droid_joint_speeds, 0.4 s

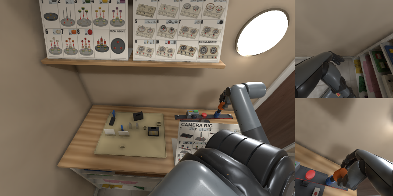R joints -32 31 58 109 38 -74 13, 190 -740 1161, 0 -3 -100, 58 -82 3, 32, tips 17 21 124, 26 69 124, 6 70 125, -13 40 65. L joints -28 6 9 74 61 -35 19, 245 303 725, 26 -76 -60, -49 -64 59, 96, tips 17 13 122, 29 -106 123, 6 -107 125, -18 -107 121. Torso joints 894. Base. Head -40 42. Camera 114 -54 1656, 57 -48 -67, -64 -77 0

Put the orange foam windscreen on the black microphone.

[0.01, -0.04, -0.04, -0.04, -0.03, 0.07, -0.02, 0.69, 0.000, 0.000, 0.000, 0.000, 0.000, 0.000, 0.000, 0.000, 0.000, 0.000, 0.000, 0.000, 0.00, 0.00, 0.00, 0.00, 0.00, 0.00, 0.00, 0.00, 0.000, 0.000, 0.000, 0.000, 0.000, 0.000, 0.000, 0.000, 0.000, 0.000, 0.000, 0.000, 0.000, 0.000, 0.000, 0.000, 0.00, 0.00]
